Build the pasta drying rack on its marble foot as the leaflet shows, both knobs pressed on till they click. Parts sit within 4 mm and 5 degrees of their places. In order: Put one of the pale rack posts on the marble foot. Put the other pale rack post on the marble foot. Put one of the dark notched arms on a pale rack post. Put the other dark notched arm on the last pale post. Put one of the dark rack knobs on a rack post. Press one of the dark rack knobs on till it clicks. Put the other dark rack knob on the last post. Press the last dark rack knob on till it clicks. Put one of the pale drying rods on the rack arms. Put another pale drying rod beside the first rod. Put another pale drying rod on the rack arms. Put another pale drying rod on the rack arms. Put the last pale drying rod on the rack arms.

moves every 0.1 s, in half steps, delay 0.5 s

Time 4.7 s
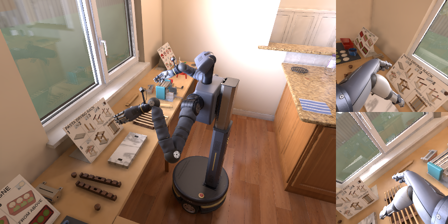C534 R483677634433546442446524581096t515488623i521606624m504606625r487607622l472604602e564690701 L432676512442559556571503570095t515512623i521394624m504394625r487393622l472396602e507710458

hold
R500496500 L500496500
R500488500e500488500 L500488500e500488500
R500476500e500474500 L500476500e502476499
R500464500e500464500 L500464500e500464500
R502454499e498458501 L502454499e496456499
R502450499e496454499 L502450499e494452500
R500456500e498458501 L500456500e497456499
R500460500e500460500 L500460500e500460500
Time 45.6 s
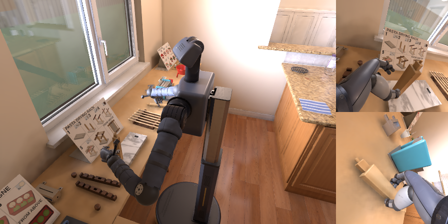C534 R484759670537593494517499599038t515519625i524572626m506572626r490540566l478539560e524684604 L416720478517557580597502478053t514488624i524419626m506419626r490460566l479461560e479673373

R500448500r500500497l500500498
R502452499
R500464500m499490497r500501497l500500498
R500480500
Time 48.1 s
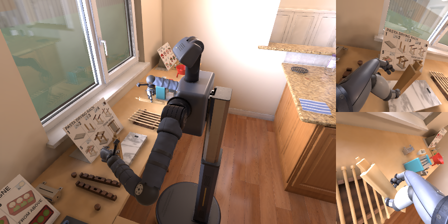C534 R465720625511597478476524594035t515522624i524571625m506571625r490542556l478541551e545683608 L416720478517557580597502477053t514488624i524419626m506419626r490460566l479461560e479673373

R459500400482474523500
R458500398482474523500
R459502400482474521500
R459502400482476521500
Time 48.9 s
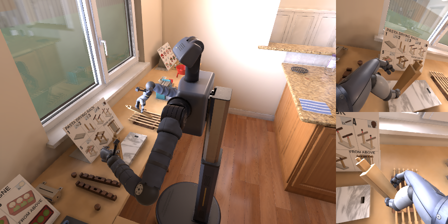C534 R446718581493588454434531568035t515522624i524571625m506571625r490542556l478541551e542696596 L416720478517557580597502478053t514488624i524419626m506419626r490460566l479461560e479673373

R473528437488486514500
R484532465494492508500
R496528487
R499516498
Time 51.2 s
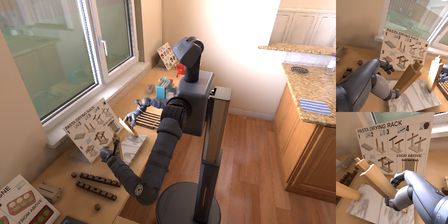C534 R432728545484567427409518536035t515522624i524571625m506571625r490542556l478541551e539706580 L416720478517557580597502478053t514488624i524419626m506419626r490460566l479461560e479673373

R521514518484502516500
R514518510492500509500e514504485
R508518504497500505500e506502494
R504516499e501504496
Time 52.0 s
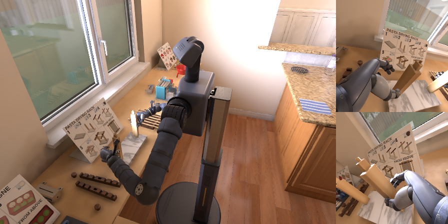C534 R441730554468538413406500534035t515521624i524571625m506571625r490542556l478541551e558705581 L416720478517557580597502478053t514488624i524419626m506419626r490460566l479461560e479673373

hold
hold
Rt500510498i500495499m500495498 L497482499498506507500t501495500i500505500m500505500
R500500500499500498500t499500500i499500500m500499500 L495464497496514512500
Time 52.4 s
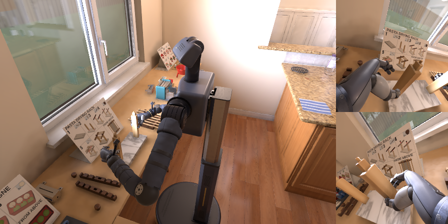C534 R441732554468538413406499535035t515521624i524571625m506571625r490542556l478541551e558705580 L416720478517557580597502478053t514488624i524419626m506419626r490460566l479461560e479673373

Rt500499500i500502500m500501500 L490448495494520519500t500495500i500505500m500505500
Rt500498500i500503500m500503500 L486442496493524523500t500496500i500505500m500504500
Rt500497500i500504500m500504500 L484444495492526526500t500496500
Rt500493500i500507500m500508500r500499502l500499501 L482452491492528528500t500496499i499503499m500503499l500500499
Rt500494500r500497503l501497503 L477464489492526528500t500499500i500500499m500501500l500501500
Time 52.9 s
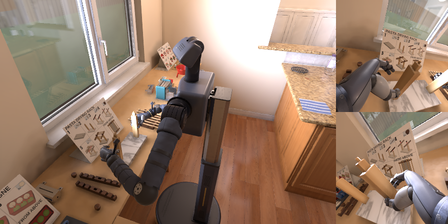C534 R441732554468538413406499535035t515521624i524571625m506571625r490542556l478541551e558705579 L416719478517558580597504476051t515487624i524420626m506421626r490460566l479461560e478672373

Ri500504500r500499506l501499505 L475476487492524528500i500499500
Rt500499500r500500504l500500504 L470486485490524528500m500499500
R501498504r500499503l500499503 L465496484490524528500
R509486520r500500502l500500502 L462506481491524530500l500499500
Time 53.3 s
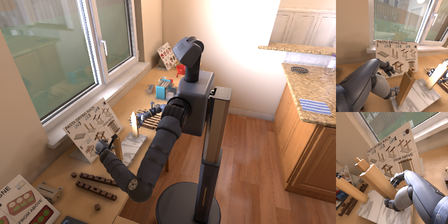C534 R441732554468538413406500535043t515517624i524576625m506575626r490542556l478541551e558705580 L413706477520566572588519457037t515480624i524427626m506427626r490460566l479461560e473664370

R518470541r500500502 L460516480493522530500
R526452553503500501500r500500502l501500502 L457526478494522532500
R531440557505498503500r500500502l501500502 L455534477492522532500
R542428550509498501500r500500502 L452542476492520532500
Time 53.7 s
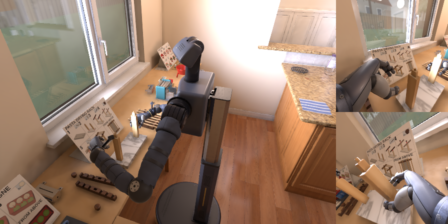C534 R441732554468538413406500535053t515512624i524581625m506581626r490540562l478539556e558705580 L407702473519575564574533441037t515480624i524427625m506427625r490460566l478462560e473668373

R547418541513498502500 L451548474492518532500
R553410533518498503500 L453552473492520532500
R556406530520496502500 L458552474490520533500
R562408528520496502500 L465552476490518533500
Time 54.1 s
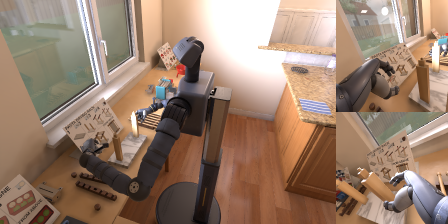C534 R445725563468539414406499535053t515512624i524581625m506581626r490540564l479539559e561702584 L398706468511581557554544428037t515480624i524427625m506427625r490460566l478461560e470675379

R566414529522496503500 L471550476487518532500
R573424531525496505500 L482546478485518532500
R579434535527494504500 L491544480485518532500
R586448539530494503500 L503542482483516531500
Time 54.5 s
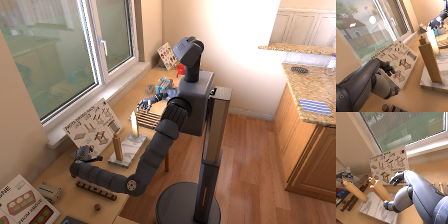C534 R456707572468548418406494533053t515512624i524581625m506581626r490540566l479539560e572691595 L387717463500586552531549419037t515480624i524427625m506427625r490460566l478461560e466682388

R592462542530496503500 L514536485480514530500
R585478540528496503500 L528532489480514530500
R572490533524496503500 L539528491478512530500e538496462
R552498525518496503500 L553526495478510528500
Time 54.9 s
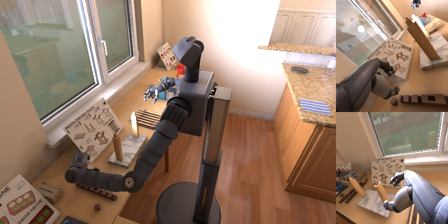C534 R471690579469561427405486529053t515512624i524581625m506581626r490540566l479539560e586676601 L381728458486588545508546412037t515480624i524427625m506427625r490460566l478461560e462685395

R535502518511498501500 L562524496475510527500
R518502511506498500500 L565522500475510527500
L561524501477510526500
L549532503480508523500
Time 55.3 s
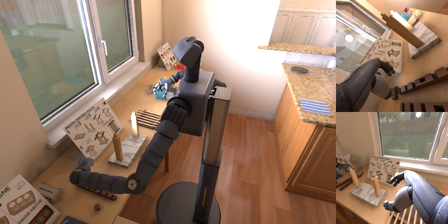C534 R487683587469574440405479523053t515512624i524581625m506581626r490540566l479539560e599673591 L384735455472589536491535407037t515480624i524427625m506427625r490460566l478461560e465686393

L533538504485506518500
L512536504490504509500
L497530503
L494518502
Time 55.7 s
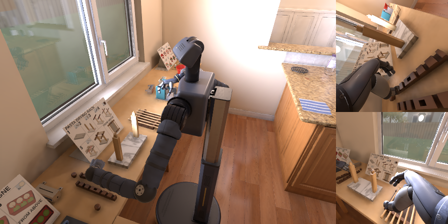C534 R495683591470579447405476519053t515512624i524581625m506581626r490540566l479539560e603674585 L397740453454586522477512403037t515480624i524427625m506427625r490460566l478461560e476684383

L498504501500500500500
hold
hold
hold
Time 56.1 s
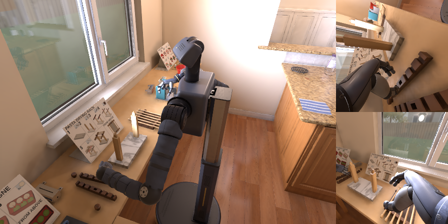C534 R495683591470579447405476519053t515512624i524581625m506581626r490540566l479539560e603674585 L402748454445582515473500404037t515480624i524427625m506427625r490460566l478461560e481683380

hold
L490516501
L482532504501500502500
L479538507
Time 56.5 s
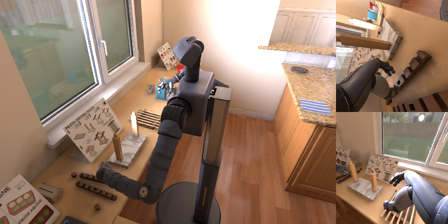C534 R495683591470579447405476519053t515512624i524581625m506581626r490540566l479539560e603674585 L402749454445582515473500404037t515480624i524427625m506427625r490460566l478461560e481685381

L481536506
L484530503
L490520503
L496510501
hold
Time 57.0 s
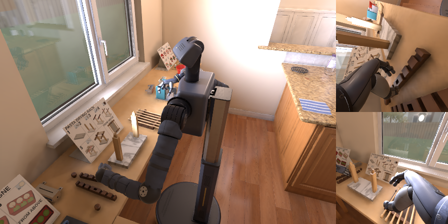C534 R495683591470579447405476519053t515512624i524581625m506581626r490540566l479539560e603674585 L400752454445582515473500404037t515480624i524427625m506427625r490460566l478461560e480687384

hold
Lt500496500i500504500m500504500
Lt500495500i500505500m500505500
Li500505500m500505500
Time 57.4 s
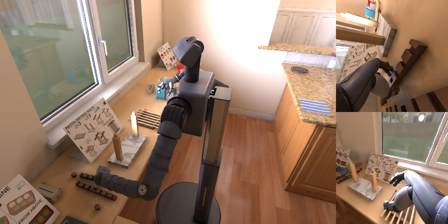C534 R495683591470579447405476519053t515512624i524581625m506581626r490540566l479539560e603674585 L396759455444582516473500404037t515480624i524427625m506427625r490460566l478461560e478691389

Lt500496500i500505500m500505500
Lt500496500i500505500m500505500
Lt500496500i500505500m500505500
Lt500496500i500505500m500505500
Lt500498500i500501500m500501500
